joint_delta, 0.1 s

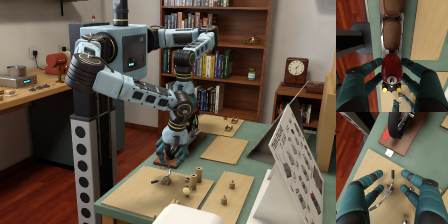R joints 82 63 -104 105 98 -73 9, 390 -264 877, -22 19 -96, 86 50 -10, 36, tips 18 -26 131, 19 26 131, -19 26 131, -19 -26 131. L joints 96 17 -102 114 -89 78 96, 338 -21 969, 1 1 -100, 100 1 1, 35, tips 19 26 130, 19 -26 130, -19 -26 131, -19 26 130. Torso joints 738. Base. Camera 803 -1242 1370, -38 88 -29, 91 40 2

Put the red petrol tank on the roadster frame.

R500500500500500500500501t500500499i500499500m500500500r500501500 L495499495497495496499485t500488497i500518495m500518494r500482495 B500500500
